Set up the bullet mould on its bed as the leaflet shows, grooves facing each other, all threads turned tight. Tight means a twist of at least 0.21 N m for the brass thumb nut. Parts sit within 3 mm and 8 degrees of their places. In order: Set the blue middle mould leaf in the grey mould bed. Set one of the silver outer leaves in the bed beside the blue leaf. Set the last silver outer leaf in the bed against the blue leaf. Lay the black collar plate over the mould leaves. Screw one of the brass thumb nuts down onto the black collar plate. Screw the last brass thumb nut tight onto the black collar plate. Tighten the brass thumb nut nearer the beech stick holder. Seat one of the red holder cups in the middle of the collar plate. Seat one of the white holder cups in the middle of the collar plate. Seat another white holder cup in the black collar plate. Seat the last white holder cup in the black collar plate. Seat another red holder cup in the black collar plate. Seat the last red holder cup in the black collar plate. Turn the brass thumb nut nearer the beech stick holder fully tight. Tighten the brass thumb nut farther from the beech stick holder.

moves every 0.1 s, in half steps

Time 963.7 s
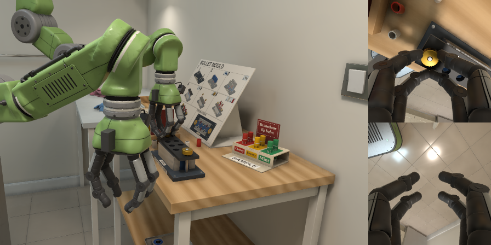C516 R475570370500600500594500466028t518478647i518522647m482522647r482478647e406534393 L488570466501600501577500436018t518517646i518483646m482495645r482505645e416520491

L490496497500526500500i504536479
L490496497498528501500i504536479
L491496495498516501500i504536479
Li504536479
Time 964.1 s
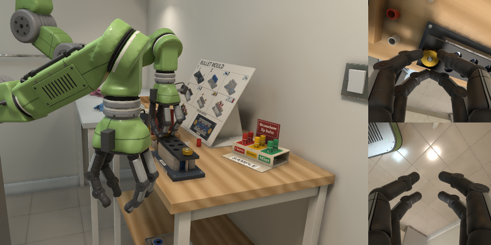C516 R475570370500600500594500466028t518478647i518522647m482522647r482478647e406534393 L488570467500600500567500426017t519517646i518484645m482495645r482505645e416520492

Li504536479
L491496494500500500500i504536479
L491496495500510500500i504536479
L488496497500526500500i504535479
L488496497500528500500i504535479
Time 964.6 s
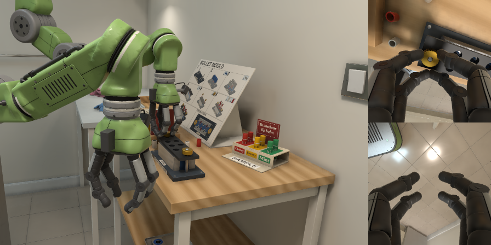C516 R475571370500600500594500466028t518478647i518522647m482522647r482478647e406534393 L488570467501600500561500421017t519517646i518484645m482495645r482505645e415520492

L489496495500516500500i504535479
Li504535479
Li504535480
Li504535480
L496498499500500500500i505535480
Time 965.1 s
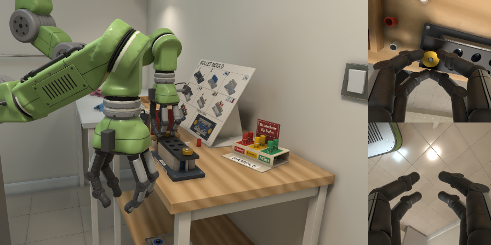C516 R475571370500600500594500466028t518478647i518522647m482522647r482478647e406534393 L488570468501600501556500417017t519517646i518484645m482495645r482505645e415519492

Lt498475487i505535479
L495496496i505534480
Li505534480
L498498499500500500500i505534480
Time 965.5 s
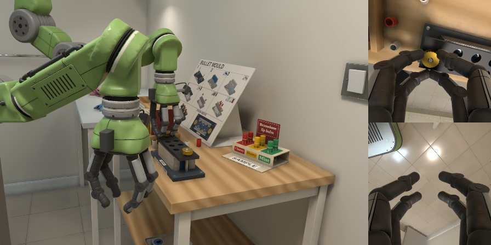C516 R475570370500600500594500466028t518478647i518522647m482522647r482478647e406534393 L488570468501600501556500417016t519517645i518485645m482495645r482505645e415519492

Li505534480
Lm500534475
Li500534480
Lt500478489i500531482m500533475r500467475
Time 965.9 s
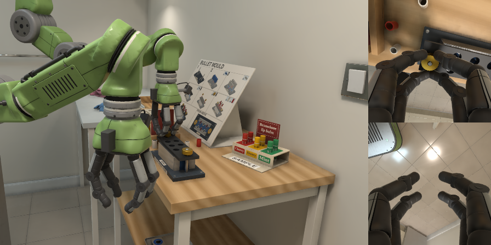C516 R475571370500600500594500466028t518478647i518522647m482522647r482478647e406534393 L490570468501600501556500417007t518513644i518489644m482495645r482505645e416519492

hold
Lt500481491i500527485m500529478r500471478
Lt500491496i500513494m500512492r500488492
Lt499500500i500500499m500495501r500505501
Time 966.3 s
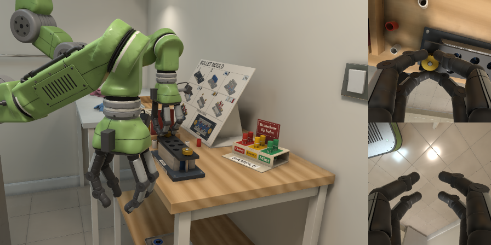C516 R475571370500600500594500466028t518478647i518522647m482522647r482478647e406534393 L490570468501600501556500417007t518513644i518490644m482495644r482505644e416519492

L487500494t500501500i500499500m500494501r500506501
Lt500501499i500499499m500493501r500507501
Lt500501499i500499499
Lt499503499i500497499m500496500r500504500
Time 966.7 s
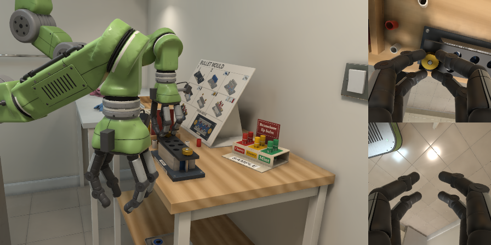C516 R475570370500600500594500466028t518478647i518522647m482522647r482478647e406534393 L489570468502600501555500417014t518516645i518486644m482489645r482512645e416519492

Lt500512501i500489501m500487501r500513501
Lt500515502i500487502m500486501r500514501
Li500486502
Lt500503501i500495501
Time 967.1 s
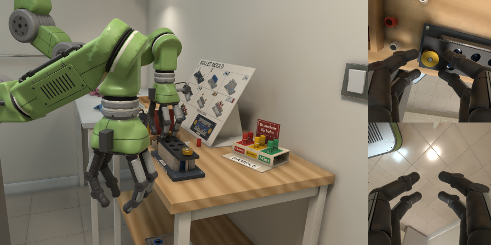C516 R475570370500600500594500466028t518478647i518522647m482522647r482478647e406534393 L488570467501600501556500417040t518530646i518474646m482476646r482524646e415519492

Lt500497500i500501500
Lt500494500i500504500
Lt500496500r500499500
Lm500501500r500499500
